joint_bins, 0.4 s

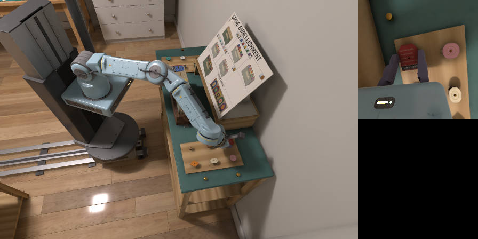R joints -2 74 -51 52 -66 -72 -63, 834 -130 834, 57 30 -77, 46 -89 -1, 41. Torso joints 458. Base. Camera 708 -609 1670, -14 54 -83, 95 30 4

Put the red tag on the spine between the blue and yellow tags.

128 126 128 129 127 127 128 118 128 128 128 128
